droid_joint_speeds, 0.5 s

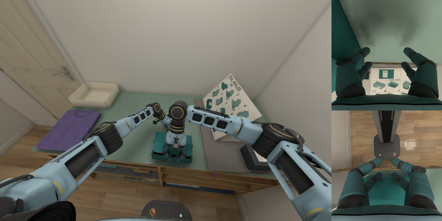R joints 69 20 -83 97 98 -98 -10, 320 -13 195, -48 2 -88, 3 100 0, 19, tips 19 -18 131, 19 17 131, -19 18 131, -19 -18 131. L joints 56 6 -67 36 90 -55 -160, 592 -6 55, 9 -58 -81, 99 14 2, 70, tips 19 43 131, 19 -43 131, -19 -43 131, -19 43 131. Torso joints 844. Base. Camera 135 6 694, 68 6 -73, 9 -100 0

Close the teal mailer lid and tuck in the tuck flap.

[-0.01, 0.01, -0.04, 0.04, 0.01, 0.04, 0.02, 0.83, 0.000, 0.000, 0.000, 0.000, 0.000, 0.000, 0.000, 0.000, 0.000, 0.000, 0.000, 0.000, 0.00, 0.00, 0.00, 0.01, -0.01, 0.00, 0.01, 0.37, 0.000, 0.000, 0.000, 0.000, 0.000, 0.000, 0.000, 0.000, 0.000, 0.000, 0.000, 0.000, 0.000, 0.000, 0.000, 0.000]
